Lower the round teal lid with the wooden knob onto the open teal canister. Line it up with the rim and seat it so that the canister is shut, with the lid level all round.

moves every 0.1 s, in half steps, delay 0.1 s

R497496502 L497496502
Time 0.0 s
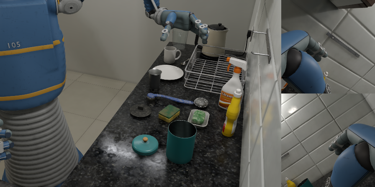C532 R402629402584523549554465423154t526483696i537667699m507668700r478668694e256560428 L556603541498528404402516507154t526517696i537333699m507332700r478331694e495501579

Li499500500m500503500
Li496500500m500531498r500517502
Li493500499m501569477r500566490
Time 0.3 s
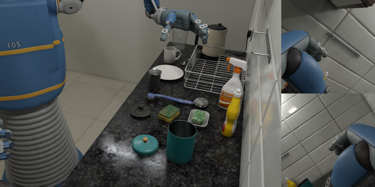C532 R402629402584523549554466423154t526483696i537667699m507668700r478668694e255560428 L556603541498528404401516507154t526517696i537333698m507333700r478331694e495501579

Li492500499m503584440r502593454
Li494499499m503559434r504576417
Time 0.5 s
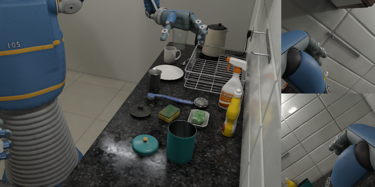C532 R402629402584523549554466423154t526483696i537667699m507668700r478668694e255560428 L556603541498528404401516507139t526517696i533334698m507371694r478360695e495501579

Lm502524455r504533428
Li499500500m501506483
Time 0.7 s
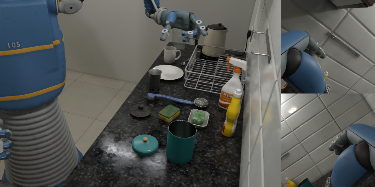C532 R402629402584523549554466423154t526483696i537667699m507668700r478668694e255560428 L556603541498528404401516507113t526517696i528333697m510424643r480430644e495501579

Lm501502490r500500490
Lt500499500i500501500m500500493
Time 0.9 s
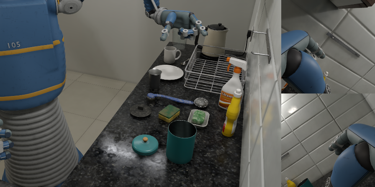C532 R402629402584523549554466423154t526483696i537667699m507668700r478668694e255560428 L556603541498528404401516507111t527518696i527332697m510430627r482435609e495501579

L494498497t500491502i500509503
L489504488503498501500t500486502i500514502
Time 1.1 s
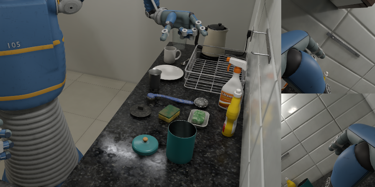C532 R402629402584523549554466423154t526483696i537667699m507668700r478668694e255560428 L556603541498528404401516507110t527518696i527333698m511430621r482435607e495501579

L476514470504496502500t500487501i499518501m500500499
L462526450506492503500t500492500
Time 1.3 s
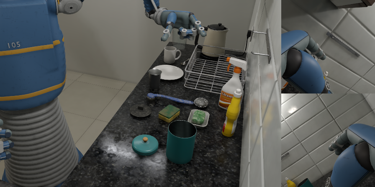C532 R402629402584523549554466423154t526483696i537667699m507668700r478668694e256560428 L555604541498528404401516506099t526510698i527342700m510430620r481436607e495501579

L448538428507490505500i500511500
L440548414512486505500i500513500
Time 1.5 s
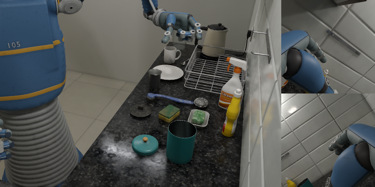C532 R402629402584523549554466423154t526483696i537667699m507668700r478668694e256560428 L553606537500530404401515505085t526502700i526353699m510430620r481436607e494500577

L432556405513486506500t500496498i500513500
L430558402514486508500t500490500i500512500e471502417
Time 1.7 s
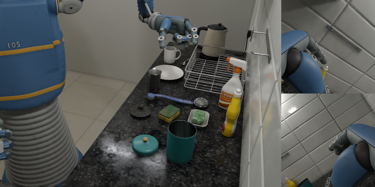C532 R402629402584523549554466423154t526483696i537667699m507668700r478668694e256560428 L549610530503532405401514501080t527501698i527360700m510430620r481436607e492500573

L430558402514486508500t500488500i500513498e470506411
L430558402515486510500t500488500i501512493e465508405
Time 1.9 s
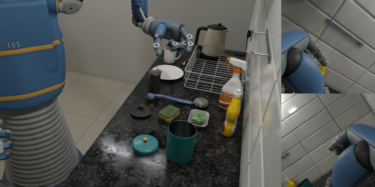C532 R402629402584523549554466423154t526483696i537667699m507668700r478668694e256560428 L544615522507536407401512497072t527496698i526368700m510430620r481436607e490500567

L430558402515488510500t500489500i503512485e462512404
L432560401514488508500t500489500i504511482e460518401
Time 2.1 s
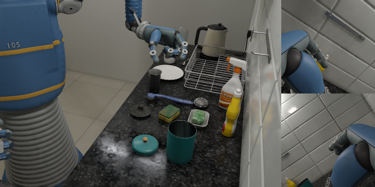C532 R402629402584523549554466423154t526483696i537667699m507668700r478668694e256560428 L540619516510538408401510493062t527490698i527376698m510430620r481436607e488501560

R497498502 L434564404514488508500t500489500i503509487e457524396
L433568407514488508500t501489495i501503494e454530395
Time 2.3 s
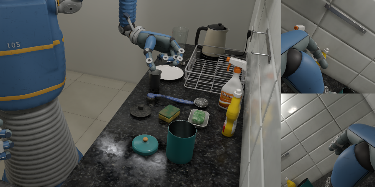C532 R402629402584523549554466423154t526483696i537667699m507668700r478668694e256560428 L533626505514543411401508488048t527482698i530386684m510430620r481436607e485502552

L435572410515488510500t501489489i500502499e451534394
L437578414515488510500t502489483e451542397
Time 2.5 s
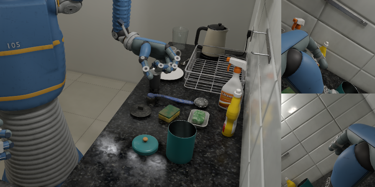C532 R402629402584523549554466423154t526483696i537667699m507668700r478668694e255560428 L528632497517547413402506484038t527474697i531390678m510430620r481436607e481505543

L442584418515488510500t501489483e450548400
L447590422514488508500t500494496i500503499r500500499e454558402
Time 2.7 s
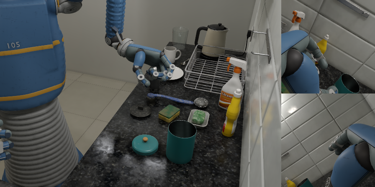C532 R402629402584523549554466423154t526483696i537667699m507668700r478668694e255560428 L523639490520551416402505480030t529466687i531391678m510430619r481436607e477508534

L450596427514488508500t500497504i501507498m500500496r500499496e457564407
L454602432512488509500t500501499i500500501m501500500r500500501e461570414
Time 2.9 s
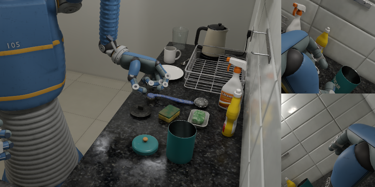C532 R402629402584523549554466423154t526483696i537667699m507668700r478668694e255560428 L519647483522554419403503475024t529460679i531392678m510430619r481436606e473513525

L459604440512488509500t501498494i500498501m500500501r500500502
L464602449512488509500
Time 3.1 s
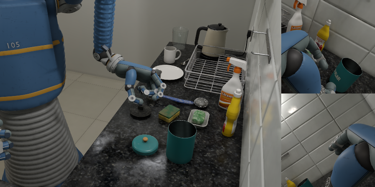C532 R402629402584523549554466423154t526483696i537667699m507668700r478668694e255560428 L515656477525557422404502471022t529460682i531395678m511430617r481435604e470519518

L471590461511492507500t500498498i500503498m500500499r500500498
L480576472t501493497i501508497m500501495r500500495
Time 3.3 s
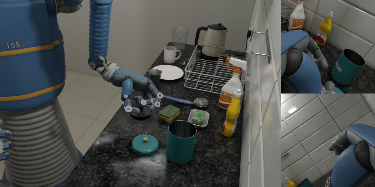C532 R402629401584523549554466423154t526483696i537667699m507668700r478668694e255560428 L512665472527560425405501468022t530459677i531392679m511430619r481435607e467525511

L487556485t500500499i500499500m500500501r500501500
L492538491t500501500r500500502
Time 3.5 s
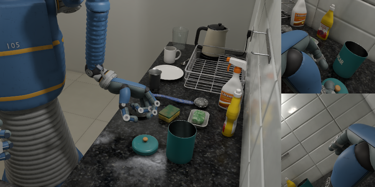C532 R402629401584523549554466423154t526483696i537667699m507668700r478668694e255560428 L510673469527563427406501465018t530457676i531396677m511430617r481435604e465531507

L495522496501500502500i499495502
hold
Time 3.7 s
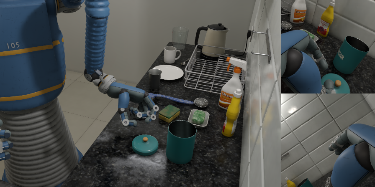C532 R402629401584523549554466423154t526483696i537667699m507668700r478668694e255560428 L509677468527563427406501466019t530457676i531394678m511430619r481436606e465535506

hold
hold
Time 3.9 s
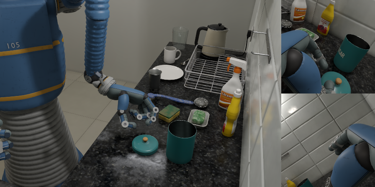C532 R402629402584523549554466423154t526483696i537667699m507668700r478668694e255560428 L508678468527563428406500465021t530458676i531392678m511430620r481435606e465536505

hold
hold
